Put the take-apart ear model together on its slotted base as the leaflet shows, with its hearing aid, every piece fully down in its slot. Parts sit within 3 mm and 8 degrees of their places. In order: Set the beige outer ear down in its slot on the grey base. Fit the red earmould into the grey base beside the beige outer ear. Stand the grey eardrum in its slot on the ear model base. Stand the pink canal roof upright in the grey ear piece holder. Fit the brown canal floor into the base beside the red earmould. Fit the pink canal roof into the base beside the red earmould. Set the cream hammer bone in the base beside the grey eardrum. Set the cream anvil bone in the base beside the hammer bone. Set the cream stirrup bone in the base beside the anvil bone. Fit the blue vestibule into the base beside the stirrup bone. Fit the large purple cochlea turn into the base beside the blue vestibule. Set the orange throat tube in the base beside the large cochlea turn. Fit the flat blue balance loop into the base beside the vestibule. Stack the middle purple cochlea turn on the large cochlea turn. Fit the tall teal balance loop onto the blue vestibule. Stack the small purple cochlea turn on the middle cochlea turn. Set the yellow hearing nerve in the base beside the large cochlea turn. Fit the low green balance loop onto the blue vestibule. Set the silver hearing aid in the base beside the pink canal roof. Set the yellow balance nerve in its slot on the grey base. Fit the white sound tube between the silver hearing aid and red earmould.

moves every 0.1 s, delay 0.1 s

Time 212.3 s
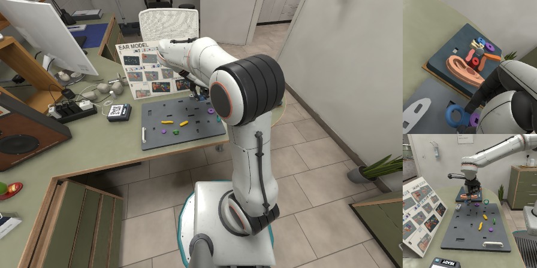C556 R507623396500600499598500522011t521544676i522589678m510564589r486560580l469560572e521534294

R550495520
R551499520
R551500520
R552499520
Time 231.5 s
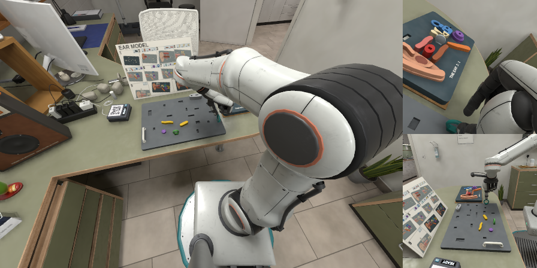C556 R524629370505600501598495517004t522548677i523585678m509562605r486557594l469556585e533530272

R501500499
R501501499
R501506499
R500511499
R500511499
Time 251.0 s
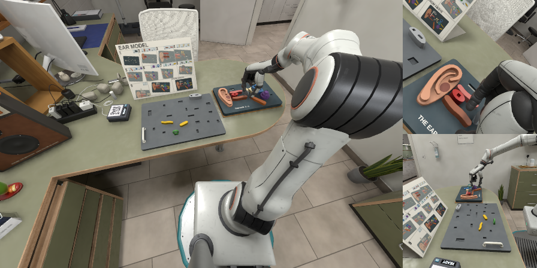C556 R561623400496600495451502587022t521536677i522598679m509562605r486557594l469555584e547532283

R452499478500499502500
R451499477500499503500
R452499477499499503500
R451500478499499503500
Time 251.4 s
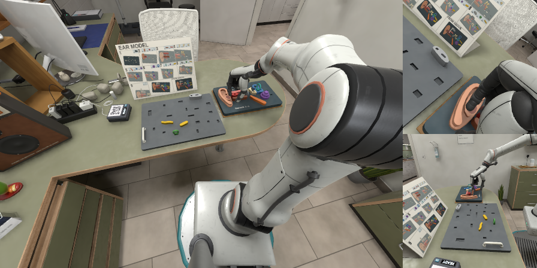C556 R539623391493600495450501587022t521536677i522598679m509562605r486557594l469555584e541530271

R452500479499499503500
R451499478
R451499478499499503500
R452499478
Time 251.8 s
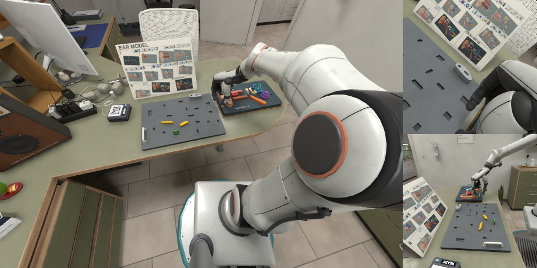C556 R518623382491599494449501586022t521536677i522598679m509562605r486557594l469555584e539529261

R453499479500499503500
R452500478500499503500
R452501478499500503500
R453505479499500503500
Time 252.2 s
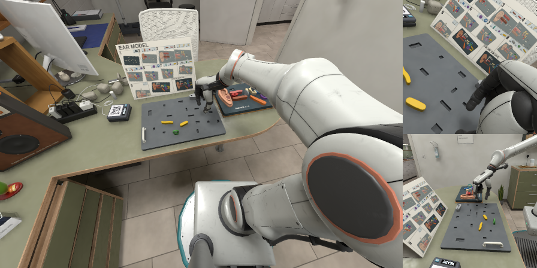C556 R496623372488599493449500586022t521536677i522598679m509562605r486557594l469555584e540529253

R455511480500499503500
R461518482500499503500
R470521486
R482518492
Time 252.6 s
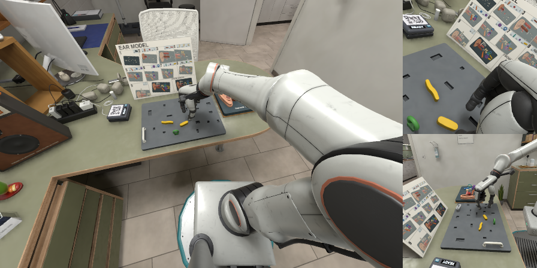C556 R479630365486599493448499585022t521536677i522598679m509562605r486557594l469555584e541529253

R492514496500500502500
R498507499
hold
R501500500
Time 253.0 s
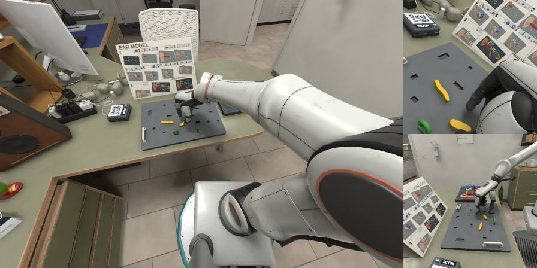C556 R477634364485599492448499585022t521536677i522598679m509562605r486557594l469555584e541529255

hold
hold
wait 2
R502500500
hold
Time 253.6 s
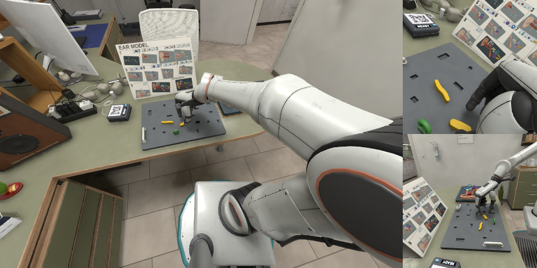C556 R477634364485599493448498585022t521536677i522598679m509562605r486557594l469555584e541529255

hold
R501501500t500502500i500497500
R501504500t500506500i500493500
R501510500499500501500
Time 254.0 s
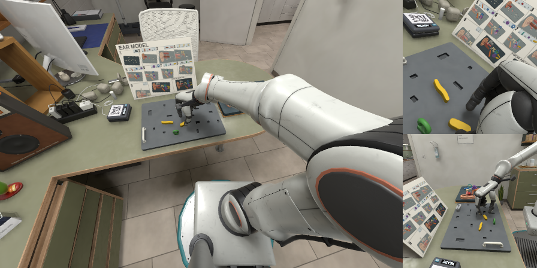C556 R477635364485599492448499585019t521538677i522595679m509562605r486557594l469555584e541529255

R501515500t500505500i500494500
R501515499t500503499i500495499r500500499
R501511499t501507498i501492498m500500496r500500496l501501497
R500506499t500504500i500494500m500500501r499500500l501500500
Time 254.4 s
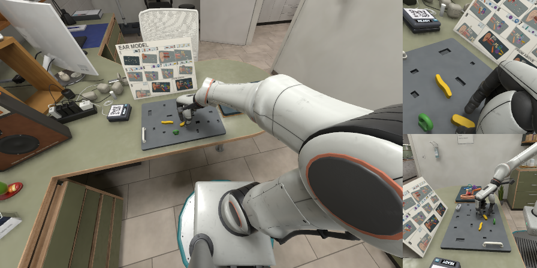C556 R477641364484598491448499585009t522544676i522587678m509562604r486557593l470556584e539529258

R500503500m500500501r500500501
Rt499501501i500497501
Rt500504500i501494500
Rt500502500i500498500
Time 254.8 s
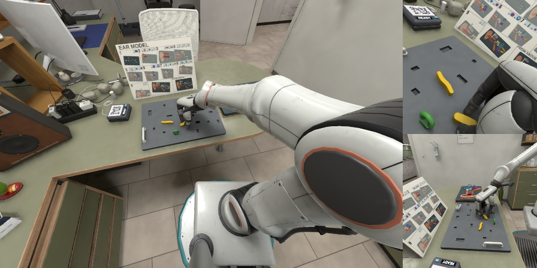C556 R477642364484598492448499585004t521547677i522583679m509562605r486557594l470555584e539529259

Rt500504499i500495498r500500499
Rt500507498i501492497m500500496r500500496l500501497
Rt501510497i502489496l501500496
R501498499m500500495r500500496l501501496
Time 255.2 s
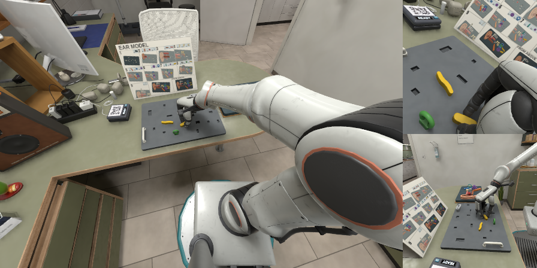C556 R477642364484598492448499585003t521547677i522582678m509562603r486557591l470556583e539529259

R501494499t501511497i502489497m500500495r500500496l501501496
R501489500r500500496
R502482500m500500496r500501496l500501497
R505476501m500500496r499501496l500501497
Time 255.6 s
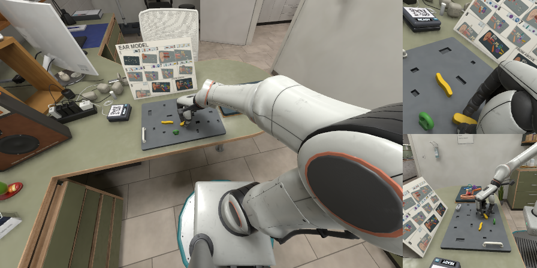C556 R477639364484598492448499586003t521548677i523581679m509562598r486557586l470557578e540529256

R513472505
R523471510m500500496r499501496l500501497
R536476515m500500496l500501497
R546480520
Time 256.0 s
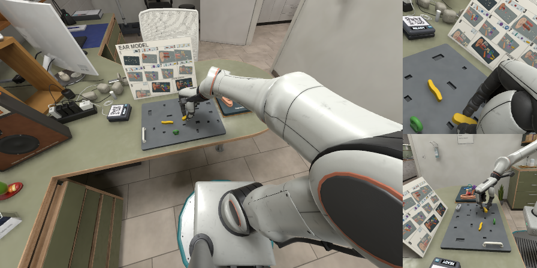C556 R484627367484598492448498586003t521548677i523581679m509563593r486558582l469558574e541529252

R551488523m500501497r500502498
R552496523
R553500523
R554500523
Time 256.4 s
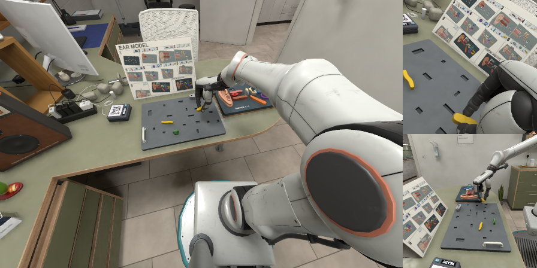C556 R506623377483598492448498585003t521548677i523581679m509564590r486560580l469559573e539529259

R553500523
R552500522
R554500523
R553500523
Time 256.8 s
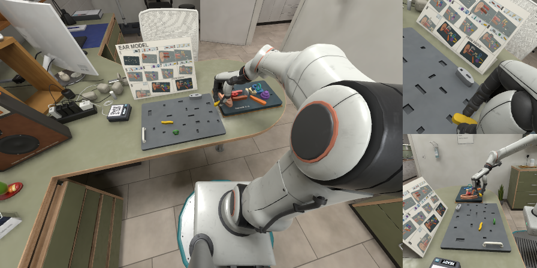C556 R529623386483598492448498585003t521548677i523581679m509564590r486560580l469559573e541530271

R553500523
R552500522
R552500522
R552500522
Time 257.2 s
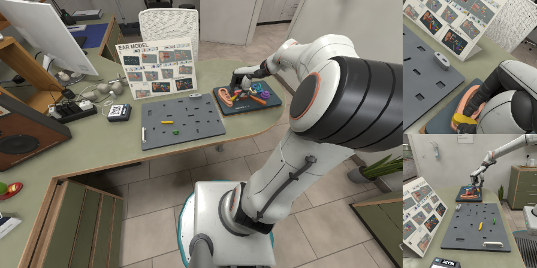C556 R552623396483598492448498585003t521548677i523581679m509564589r486560580l469559573e549533285

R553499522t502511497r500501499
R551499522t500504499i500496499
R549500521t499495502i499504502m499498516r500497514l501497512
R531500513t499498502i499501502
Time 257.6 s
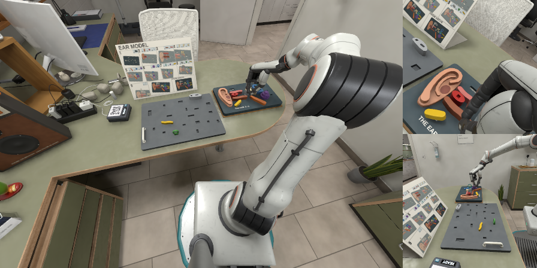C556 R574623406483598492448498585000t522555675i524573676m509563590r486560580l469559573e560540298

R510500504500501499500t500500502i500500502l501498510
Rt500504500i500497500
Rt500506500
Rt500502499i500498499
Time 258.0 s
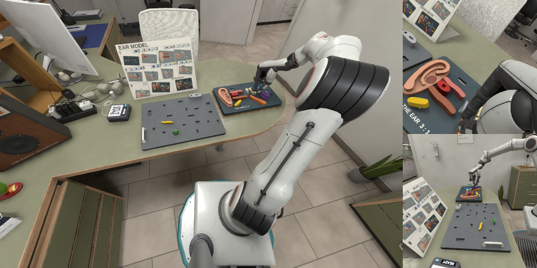C556 R580623408484598491448499586000t521555677i523574678m508562605r486557594l470556585e561541299

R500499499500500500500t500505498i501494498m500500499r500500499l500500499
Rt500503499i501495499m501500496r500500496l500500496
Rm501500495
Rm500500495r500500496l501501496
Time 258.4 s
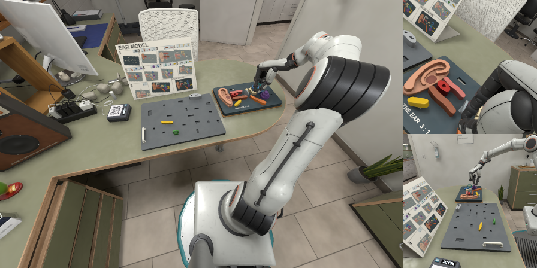C556 R580623408484598491448499586000t521555677i524573678m509562602r486557590l470556582e561541299

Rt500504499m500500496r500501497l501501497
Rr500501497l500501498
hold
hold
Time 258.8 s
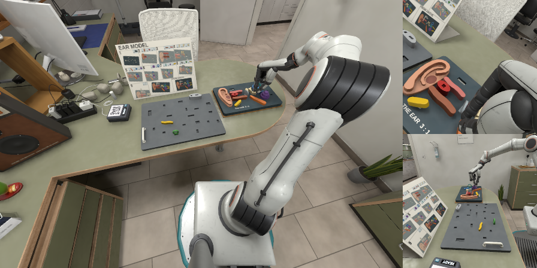C556 R580623408484598491448499586000t521555677i524573678m509562598r486558587l469557579e561541299

hold
R498499499t500503499i500499499
R496499498501500499500t500495500i498510502m500500503r500500503l501499502
R489499494502499496500t500485500i498519501m500500506r500499506l501498504
R481499490502499492500t500482500i498520501m500500507r500499506l501499505
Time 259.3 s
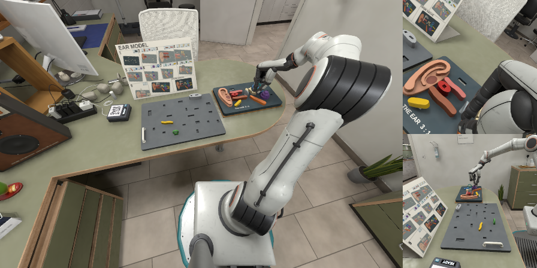C556 R577624407488599493448500585005t521546677i522583680m509562602r486557591l470555582e559540297

R470498487503498488500i499515499r500500503l500500503
R462498484505497485500i499511499r500500502l500500502
R459499482506497484500i499507499
R461502482505497484500
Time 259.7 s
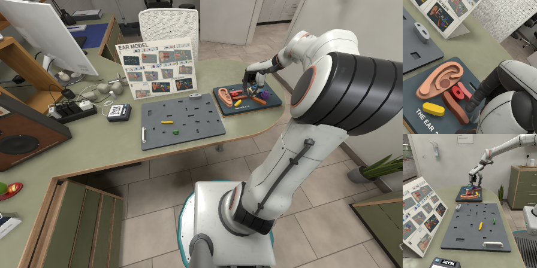C556 R562624400510600499446506584022t521536677i521597678m509562605r486557594l470555585e547532283

R468508485504498487500
R476512490503498491500
R486513494502499495500
R494509497501499498500
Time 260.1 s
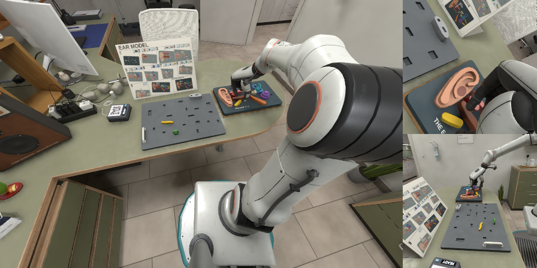C556 R554629397522597503445510583023t521536677i521597678m509562605r486557594l470555585e542530274

R499505498
hold
hold
hold
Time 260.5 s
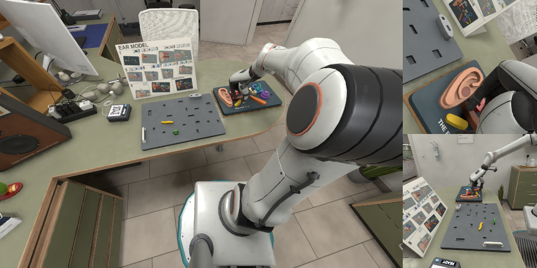C556 R554630397522597503445510583023t521536677i521597678m509562605r486557594l470555585e542530274

R500501500t500505500i500496500
R500504500501501500500
R500510499501501499500t500503500i500499500
R500514499t500505499i500497499m500500499r500500499l500500499
R500514499501500499500t500501500i499498500m499500500r499500500l500501500
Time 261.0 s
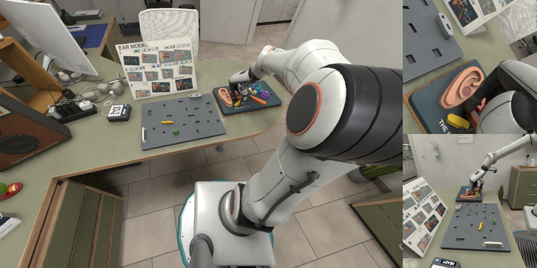C556 R554634397523597504446510583016t521540677i522595678m509562605r486557594l470555584e542530275

R500510499t500503499i500497500r500500499
R500505499t500501500i500500501m500500501r500500501l500500501
R500503499t500504500i500495500
Ri500495500m500500501
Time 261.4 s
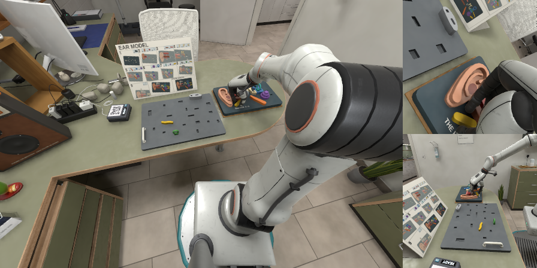C556 R554637397524597504446509583013t521543676i522593678m509561605r486557594l469556585e542530276

Rt500504500i501494500
Rt500504500i501495500
Rt500504500i501495500
Rt500504500i500494500
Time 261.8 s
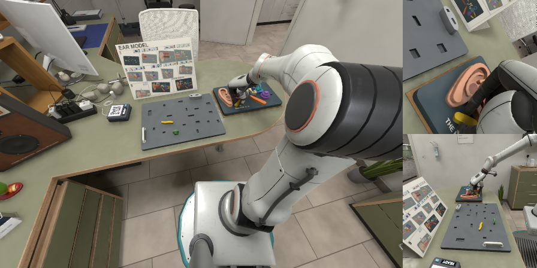C556 R554637397524597505446509583005t521548677i523586679m509561606r486557594l469555585e542530276

Rt500499500i500498500
Rt500503499i500496498m500500499r500500499l501500499
Rt501508497i501493497m500500496r500500496l501501496
Rt501511497i501491497m500499495
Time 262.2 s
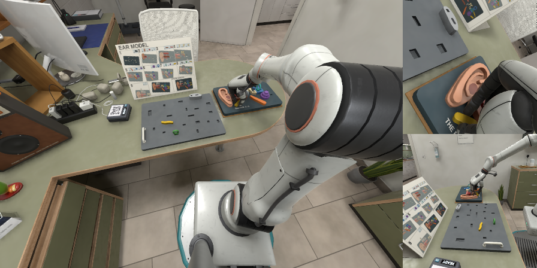C556 R554637397524597505446509583003t521548677i523583678m509562605r486557593l470556584e542530276

Rm500500495r500500496l501501496
Rm500500495r500500496l501501496
Rm500500495r500500496
Rm500500496r500501496l500501497
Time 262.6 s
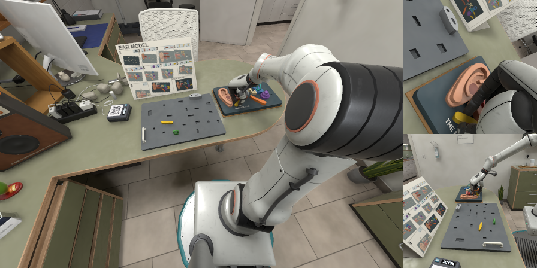C556 R554637397524597505446509583002t522549676i522583678m509562598r486557587l470557578e542530276

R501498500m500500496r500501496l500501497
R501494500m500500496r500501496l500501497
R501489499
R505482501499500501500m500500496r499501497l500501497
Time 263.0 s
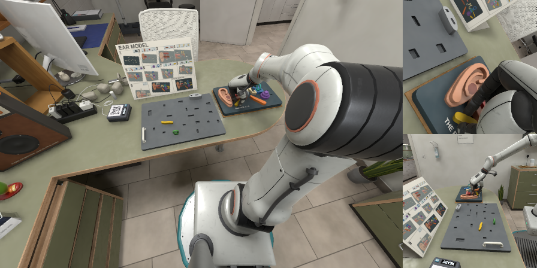C556 R554636397524597505446509583002t522549676i522583678m509562594r486558583l470558575e542530275

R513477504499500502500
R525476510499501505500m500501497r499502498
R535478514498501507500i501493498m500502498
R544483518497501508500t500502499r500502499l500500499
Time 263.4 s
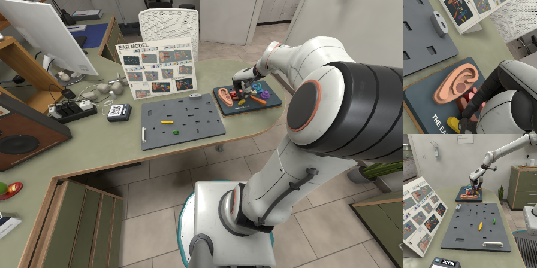C556 R563625401517598503446507584000t522557674i524576676m509563590r486559580l469559573e545531279

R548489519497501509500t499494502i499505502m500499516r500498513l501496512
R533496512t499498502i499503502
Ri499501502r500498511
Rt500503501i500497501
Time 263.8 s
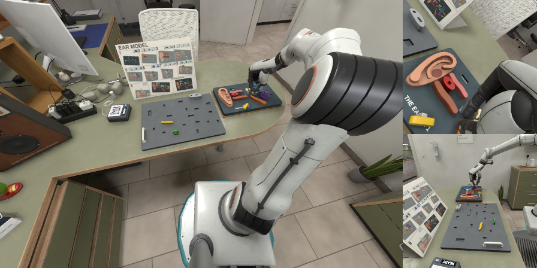C556 R576623406509600500446505584000t521553676i523579678m509562604r486557592l470555584e551535289

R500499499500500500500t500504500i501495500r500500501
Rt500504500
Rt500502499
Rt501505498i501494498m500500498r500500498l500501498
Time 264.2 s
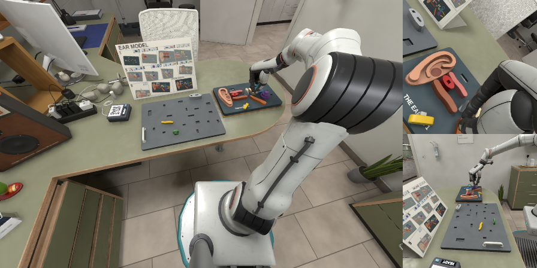C556 R576623406508600500446505584000t521557676i524575679m509562605r486557594l470555585e551535289

Rt500503499i500495499m500499495r500500496l501500496
Rr500500497l501500497
R499499499500501501500t500499500i500501500m500500498r500500498
R499499498499503502500t500486501i499514501m500500502r500500501l500500501
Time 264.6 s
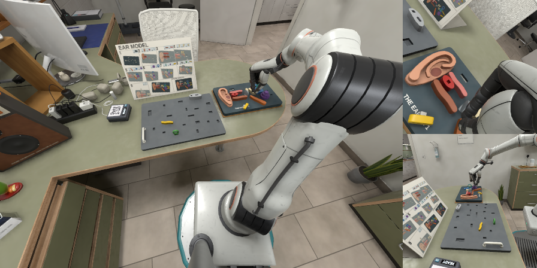C556 R576623406508600500446505584000t521556677i523574679m509561601r486557590l470555582e551535289

R500499497498505504500t501478501i498533501m500501504r500500503l500500502
R500499496497508506500t500470500i498534500m500500504l500500503
R499499495497512509500i499520498r500500502
R499499494497514511500i499507498
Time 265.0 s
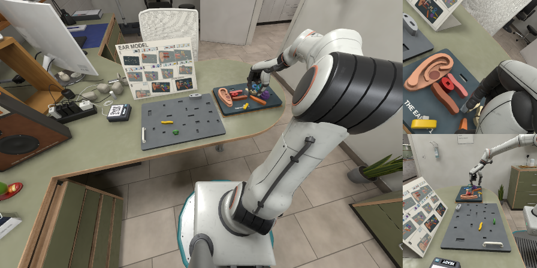C556 R575623405499600495456504590036t521527677i521608679m509561605r486557593l470555584e552535288

R499499494497515512500i500501499
R499500493497515512500
R499500493498514512500
R499500493499514512500
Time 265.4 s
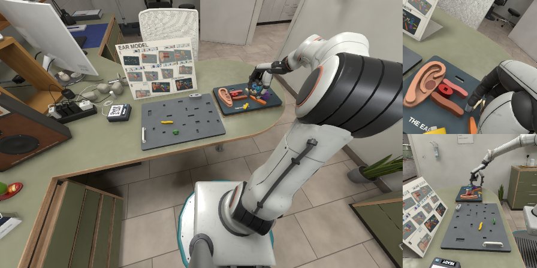C556 R573623402476597494479501598040t521523677i521609678m509561605r486557593l470555585e552534286

R499500492499515512500
R499500491500515512500
R498501492501515512500
R498501492501515512500
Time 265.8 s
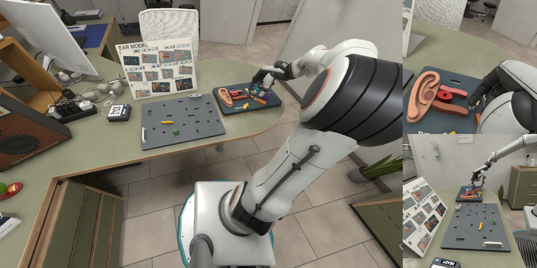C556 R572623399458591502502499600040t521523677i521609678m509561605r486557593l470555585e551533282

R498501491502514512500
R498501490503515512500
R498501490504515511500
R497501491504514511500
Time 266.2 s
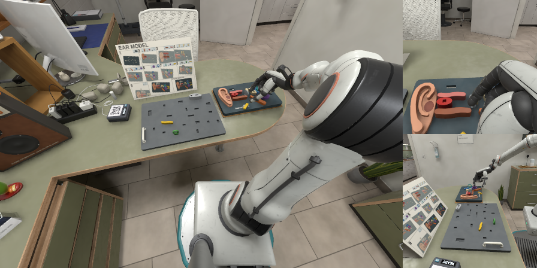C556 R571623396446583515522497597040t521523677i521609678m509561605r486557593l470555585e549531275

R498502491504514511500
R497502490505515511500
R496506490506514510500
R496513491507514510500
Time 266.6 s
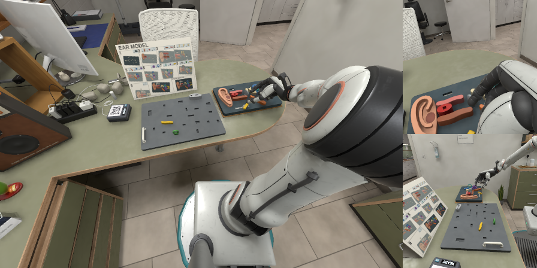C556 R569623394439571534544494590040t521523677i521609678m509561605r486557593l470555585e545530269

R496519492506512509500
R497521493504510506500
R498519496503506504500
R499515498502503502500
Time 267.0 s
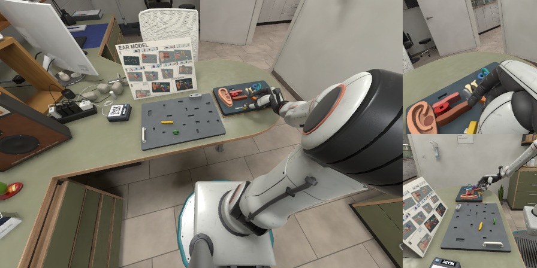C556 R568632392438562549557493582040t521523677i521609678m509561605r486557593l470555585e545530269

R500509499
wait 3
R500500500
R499500500
hold
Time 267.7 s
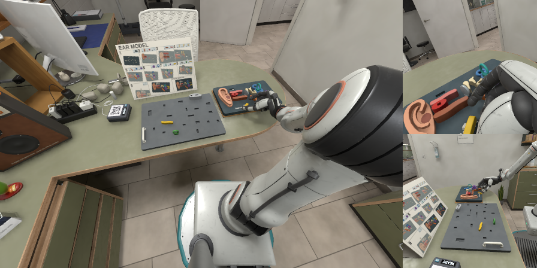C556 R568634392438562549558493581040t521523677i521609678m509561605r486557593l470555585e546530271

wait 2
R500500499
R500503499499500500500
R500508499498499499500
R501512499498498499500
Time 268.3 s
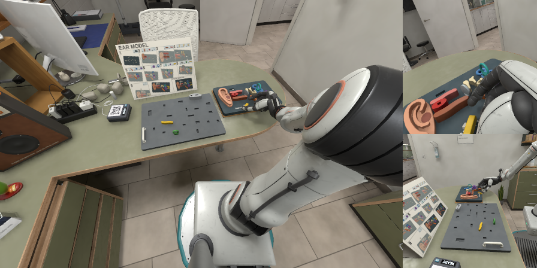C556 R568636392438563548557494582040t521523677i521609678m509561605r486557593l470555585e547530271

R501513499
R501510499
R500505500
hold
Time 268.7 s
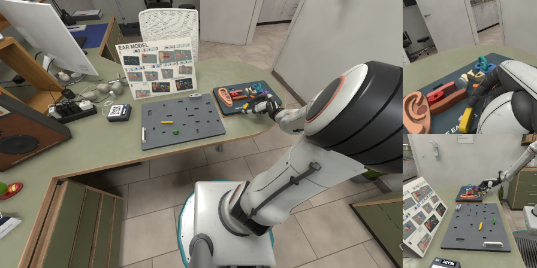C556 R568640391438563546556494583040t521523677i521609678m509561605r486557593l470555585e549531275

hold
hold
R500500499t500506500i500496500
hold
Rt500506500i500496500
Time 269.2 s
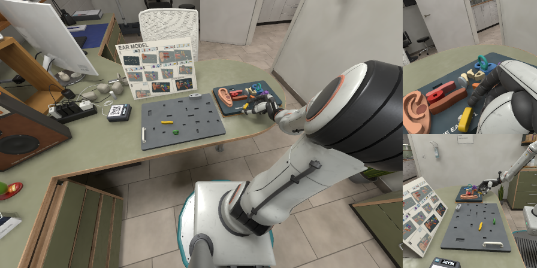C556 R568640391438563546556494583037t521526677i521607678m509561605r486557593l470555585e549531275

Rt500505500i500496500
Rt500505500i500496500
Rt500504500i500496500
Rt500504500i500496500
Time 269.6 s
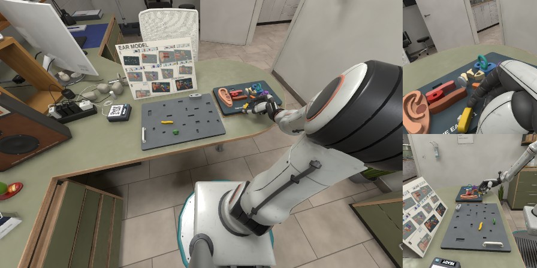C556 R568640391438563546556494582028t521533677i522602678m509561605r486557593l470555585e549531275

Rt500499500i500501500
Rt500503499i500497499m500500499l500500499
Rt501507499i501493499m500500496r500501496l500501497
Rt501510498i501491499m500499495r500500496l501501496
Rm500500495r500500496l501501496
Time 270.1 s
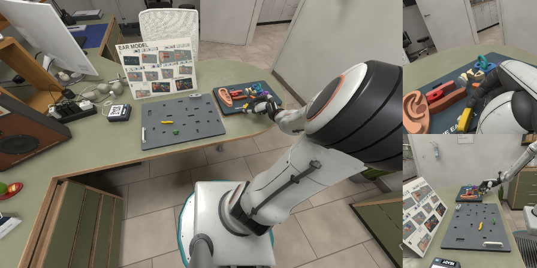C556 R568640391438563546556494582025t521535676i522601678m509561601r486557590l470556581e549531275

Rt501510498i501491498m500500495r500500496l501501496
Ri501490498m500500495r500500496
Rm500500496r500501496l500501497
Rm500500496r500501496l500501497
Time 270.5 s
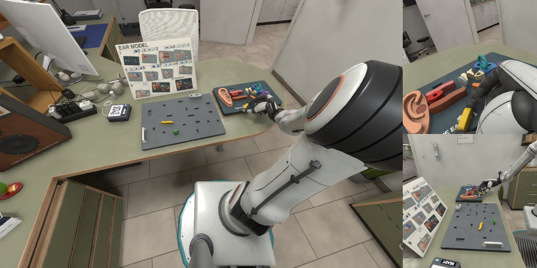C556 R568640391438563546556494582025t522535676i522601678m509561596r486557586l470557578e549531275

R500496500499500499500m500500496r500501496l500501497
R499491500498500499500
R498487500496501497500m500501497r499501497l500501497
R499486501494502495500
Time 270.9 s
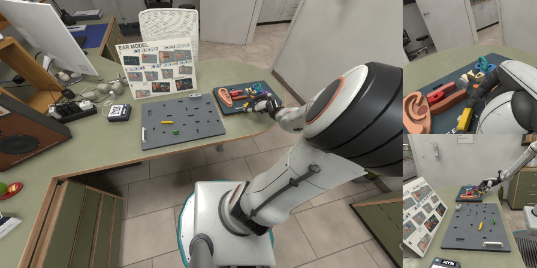C556 R568637391440566545557496582025t522535676i522601678m509561592r486558582l469559574e546530271

R498489502491502492500
R497494502488502490500m500502498r500502499
R498495503488502490500
R499496503490502491500
